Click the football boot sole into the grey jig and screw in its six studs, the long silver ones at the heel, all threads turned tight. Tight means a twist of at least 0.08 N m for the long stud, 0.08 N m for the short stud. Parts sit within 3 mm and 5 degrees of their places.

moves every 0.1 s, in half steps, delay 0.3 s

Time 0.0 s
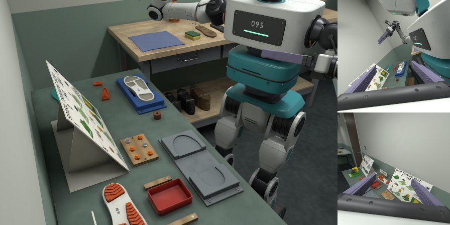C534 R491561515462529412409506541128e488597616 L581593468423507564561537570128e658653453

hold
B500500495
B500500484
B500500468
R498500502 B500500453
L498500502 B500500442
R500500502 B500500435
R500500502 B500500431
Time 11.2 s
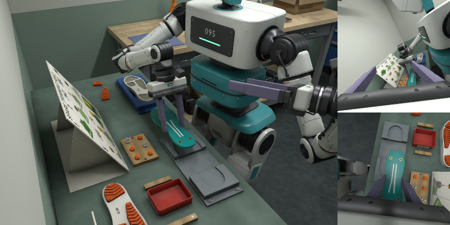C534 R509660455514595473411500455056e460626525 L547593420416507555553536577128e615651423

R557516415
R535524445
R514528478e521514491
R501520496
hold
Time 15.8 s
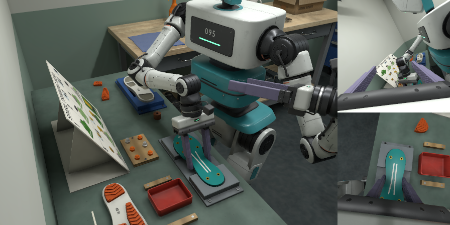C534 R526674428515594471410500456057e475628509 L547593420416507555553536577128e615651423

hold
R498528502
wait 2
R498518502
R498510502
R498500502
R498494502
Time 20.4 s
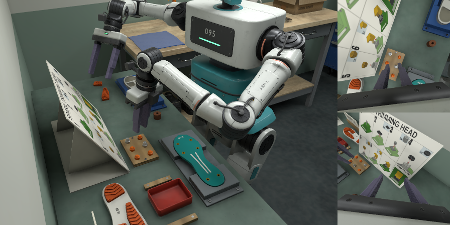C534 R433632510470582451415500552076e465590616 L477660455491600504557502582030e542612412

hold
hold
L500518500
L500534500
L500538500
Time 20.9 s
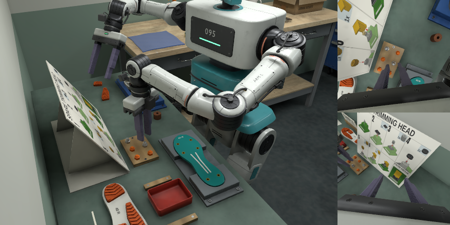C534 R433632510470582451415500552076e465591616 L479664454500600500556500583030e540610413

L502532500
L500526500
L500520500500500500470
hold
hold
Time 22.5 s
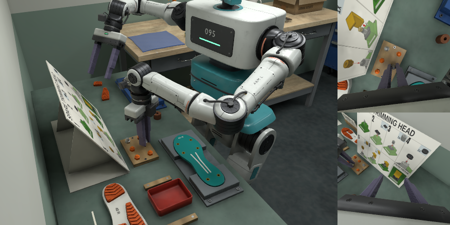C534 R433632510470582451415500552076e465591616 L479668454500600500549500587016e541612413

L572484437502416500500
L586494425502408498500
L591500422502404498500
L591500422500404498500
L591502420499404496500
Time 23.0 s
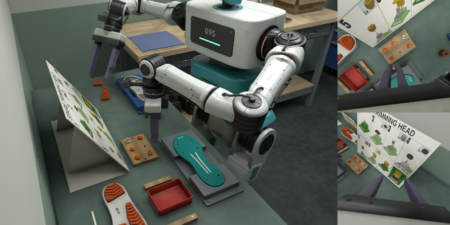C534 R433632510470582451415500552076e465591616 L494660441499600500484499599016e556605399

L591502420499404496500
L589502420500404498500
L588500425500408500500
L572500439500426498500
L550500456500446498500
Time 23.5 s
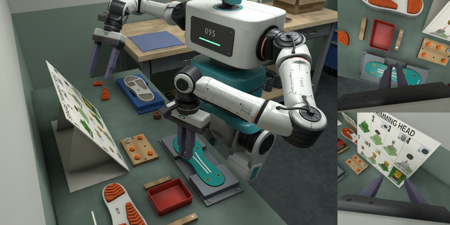C534 R432632510470582451415500552076e465591616 L519660420499600500412499548016e587606390

L523500476500470498500
L506500492
hold
L500500500
L500504500
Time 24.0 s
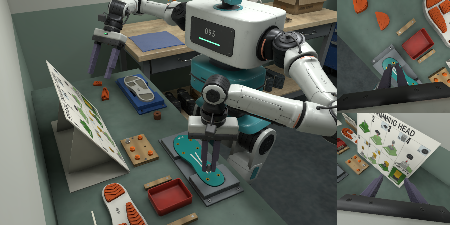C534 R433632510470582451415500552076e465591616 L530660410500600500400500507016e602604390

L500528500
L500548500
L502542500
L500524500
L500514500
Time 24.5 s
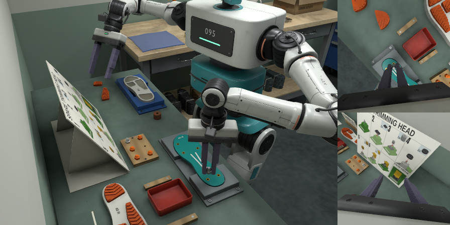C534 R433632510470582451415500552076e465591616 L530665410500600500400500507016e602606390

L500512500
L500508500
hold
hold
L502506500500548500500
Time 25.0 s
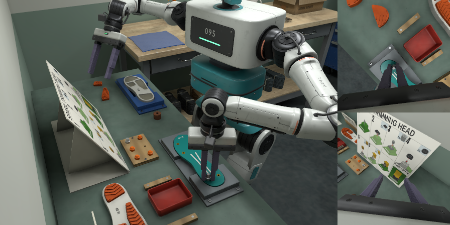C534 R433632510470582451415500552076e465591616 L530669410500600500400500507016e603607390

L502506500500594500500
L502506500500612500500
L502506500500614500500e500488498
L502506500500614500500
L502506500500614500500
L502506500500614500500
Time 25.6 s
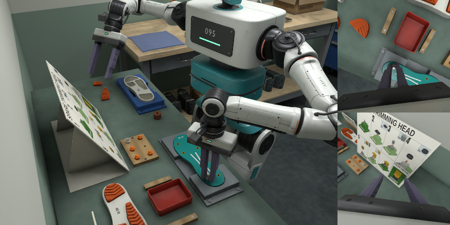C534 R433632510470582451415500552076e465591616 L530669410500600500426500567016e603606390

L502506500500614500500
L502506500500612500500
L502506500500612500500
L502506500500614498500
L502506500500614500500
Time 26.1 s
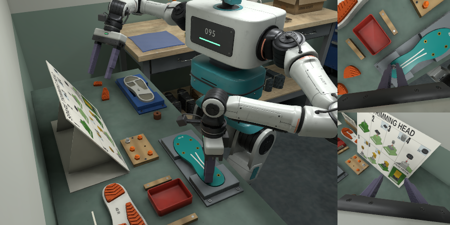C534 R433632510470582451415500552076e465591616 L530669410500600500523500597016e603604390

L502506500500614500500e498488498
L502506500500614500500
L502506500500614500500
L502506500500614498500
L502506500500614498500
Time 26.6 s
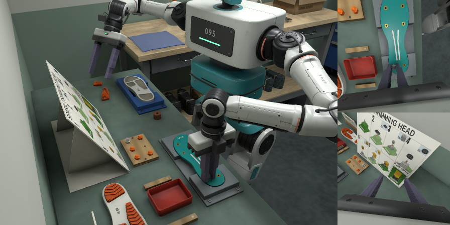C534 R433632510470582451415500552076e465591616 L530669410500600500596500527016e603602389

L502506500500614500500
L502506500500614500500
L502504500498614500500
L502504500498614500500
L502504500500606500510
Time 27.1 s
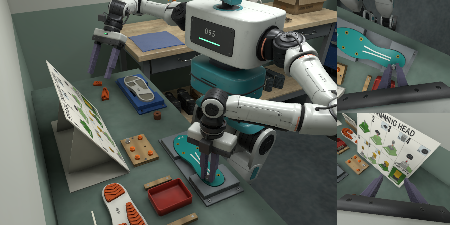C534 R433632510470582451415500552076e465591616 L530669410500600500578500437016e603602389

L502504500500566498509
L502504500500524498500
hold
hold
L500500500
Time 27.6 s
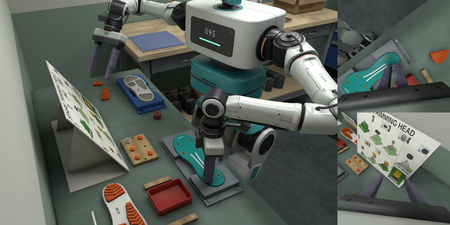C534 R433632510470582451415500552076e465591616 L531670410500600500496500400026e603601389

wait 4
L500500500500452500500e504496499
L500500500500404500500
L500500500500386500500
L500500500500384500500
L500500500500384500500
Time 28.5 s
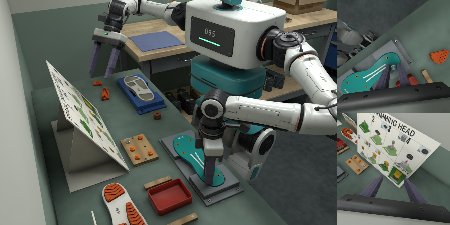C534 R432632510470582451415500552076e465590616 L531670410500600500520500402025e603601389

L500500500500386500500
L500500500500386500500e500498500
L498500500500384500500
L498500500500384500500
L500502500500384500500
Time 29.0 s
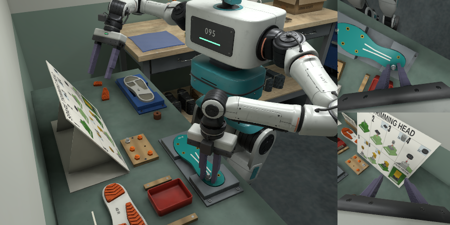C534 R433632510470582451415500552076e465590616 L531670410500600500596500472025e603603389

L500500500500386500500
L502500500500386500500
L500500500500384500500
L500500500500384500500e500500500
L500500500500386500500
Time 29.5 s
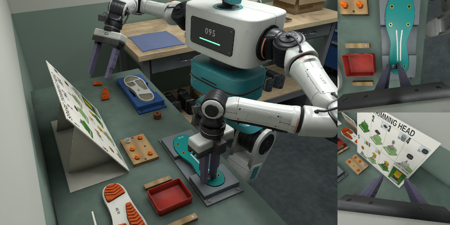C534 R433632510470582451415500552076e465590616 L531670410500600500569500572025e603604390

L500500500500386500500
L500500500500384500500
L500500500498384500500
L500500500500386500500
L500500500500386500500
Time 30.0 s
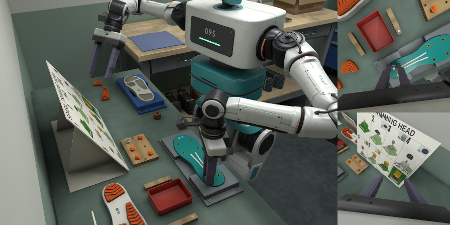C534 R433632510470582451415500552076e465591616 L531670410500600501468499595025e603605390

L500500500500384498500e498500498
L500500500500384500500
L500500500500384500500
L500500500500392500475
L498500500500434500500
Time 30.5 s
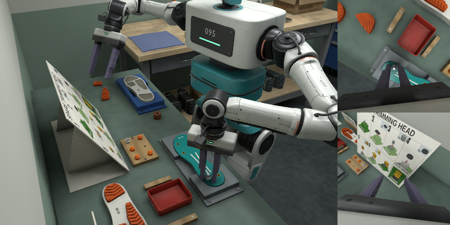C534 R433632510470582451415500552076e465591616 L531670410500600500401500515025e603607390

L500500500500478500500
L500500500
L500500500500500500500
hold
hold
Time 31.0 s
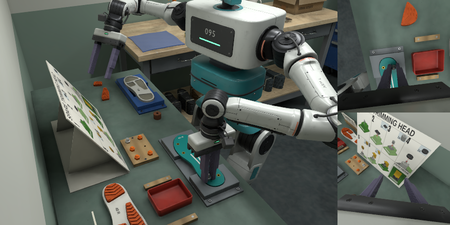C534 R432632510470582451415500552076e465591616 L530670410500600500411500454016e603608391

hold
L500500500500548500500
L500500500500596500500
L500500500500614500500
L500500500500616500500
L502500500500616500500
L502500500500614500500e502488498
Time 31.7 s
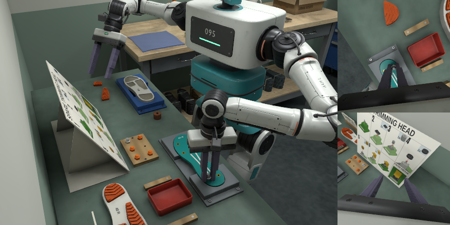C534 R433632510470582451415500552076e465591616 L530670410500600500400500510016e603607390

L502500500500614500500
L502500500500616500500
L502500500500616500500
L502500500500614500500
L502500500500614500500
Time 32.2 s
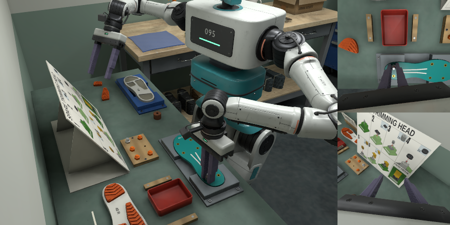C534 R432632510470582451415500552076e465591616 L530670410500600500463500593016e603605390

L502500500500616500500
L502500500500616500500e500488498
L502500500500616500500
L502500498500614500500
L502500498500614500500
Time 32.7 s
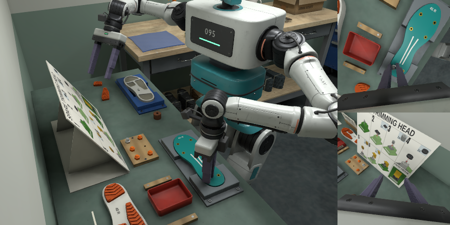C534 R432632510470582451415500552076e465591616 L530670410500600500565500576016e603604390

L502500498498616500500
L502500498498616500500
L502500498500614500500
L502500498500614500500
L502500498500616500500
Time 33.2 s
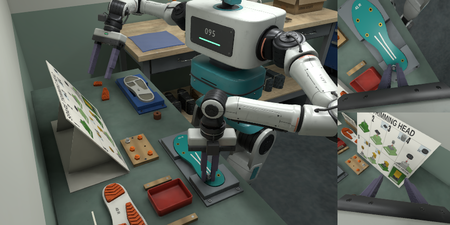C534 R432632510470582451415500552076e465591616 L530670410500600500597500477016e603603389

L500500498500616500500e500490498
L500498498500614500500
L500498498498606500510
L500498498498568500509
L500498498500524500500
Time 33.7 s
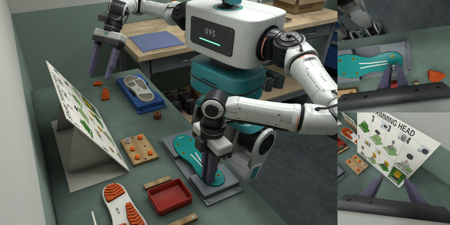C534 R432632510470582451415500552076e465591616 L531670410500600500525500403016e603601389

hold
hold
L500500502
hold
hold
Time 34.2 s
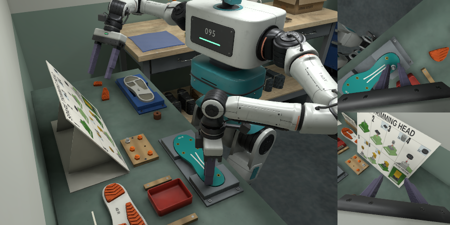C534 R433632510470582451415500552076e465591616 L530670409500600500495500400025e603601389

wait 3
L500502500500452500500
L500500500500404500500
L500500500500386500500
L500500500500386500500
L500500500500386500500e502500500
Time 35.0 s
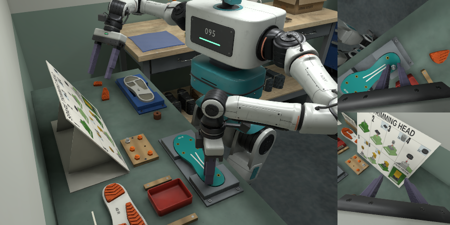C534 R433632510470582451415500552076e465591616 L531670410500600500520500402025e603601389

L500500500500384500500
L500500500500384500500
L500500500500384500500
L500500500500384500500
L500500500500386500500
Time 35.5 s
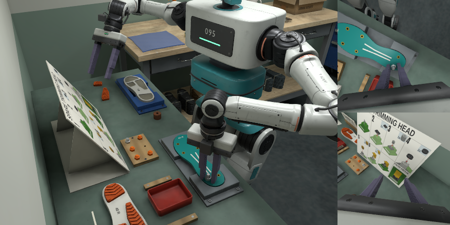C534 R433632510470582451415500552076e465591616 L530670410500600500596500472025e603603389

L500502500500386500500e502500500
L500500500500384500500
L500498500500384500500
L500500502500386500500
L500500500500386500500
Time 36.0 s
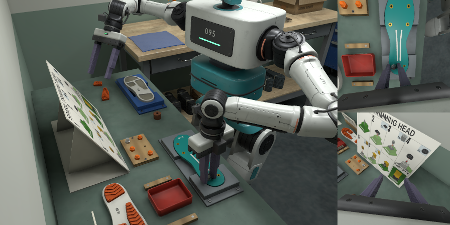C534 R433632510470582451415500552076e465591616 L530670410500600500569500572025e603604390

L500500500500384500500
L500500500498384500500
L500500500498386500500e500500500
L500500500500386500500
L500500500500384500500
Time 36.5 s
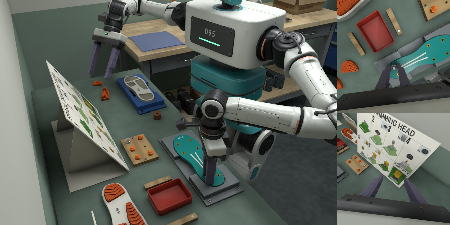C534 R433632510470582451415500552076e465591616 L531670410500600501467500595025e603606390

L500500500500384500500
L500500500500384500500
L500500500500386500500
L500502500500394500475
L500500500500434500500
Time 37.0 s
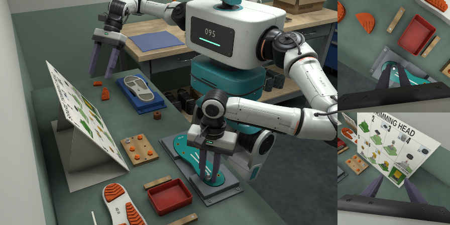C534 R433632510470582451415500552076e465591616 L531670410500600500403500526025e603607390

L500500500500476500500
hold
hold
hold
hold
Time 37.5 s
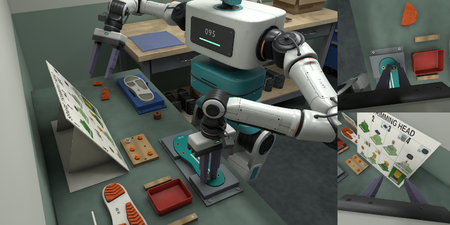C534 R433632510470582451415500552076e465591616 L531670410499600500411499454016e603608391

hold
L500500500500548500500e498490498
L500500500500596500500
L500500500500614500500
L500500500500616500500
L500500500500616500500
L502500500500614500500
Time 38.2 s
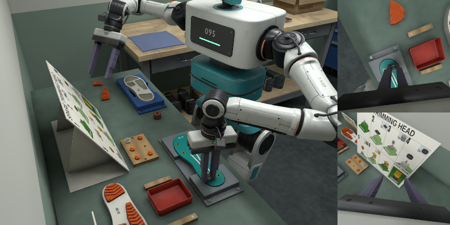C534 R432632510470582451415500552076e465591616 L530670410500600500400500499016e603607390

L502500500500614500500
L502500500500616500500
L502500500500616500500e502490498
L502500500498614500500
L502500500498614500500
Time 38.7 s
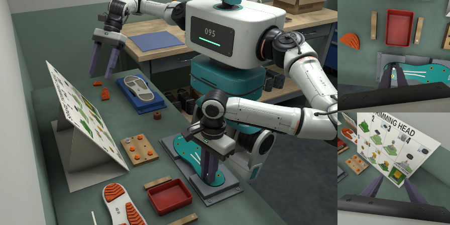C534 R432632510470582451415500552076e465591616 L530670410500600501453499588016e603606390

L502500500500616500500
L502500500500616500500
L502500498500616500500
L502500498500614500500e500488498
L502500498498614500500
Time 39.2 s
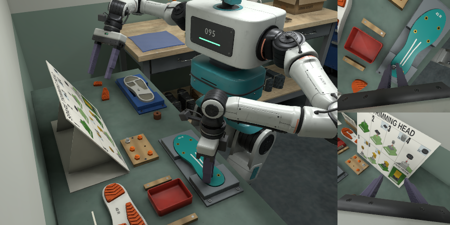C534 R432632510470582451415500552076e465591616 L530670410500600500557500582016e603604390

L502500498498616500500
L502500498500616500500
L502500498500614500500
L502500498498614500500
L500500498498616500500
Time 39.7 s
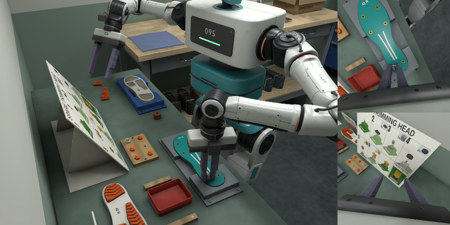C534 R432632510470582451415500552076e465590616 L530670410500600500599500488016e603602389

L500500498500616500500
L500500498500614500500
L500500498500606500510e500490498
L500500498500568500509
hold
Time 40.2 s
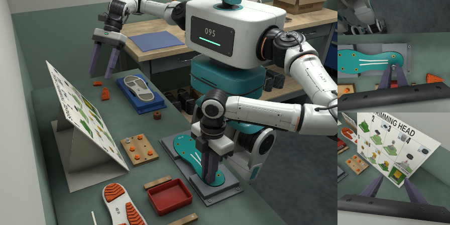C534 R433632510470582451415500552076e465590616 L531670410500600500535500406016e603602389

hold
hold
L500500500500500500500
hold
hold
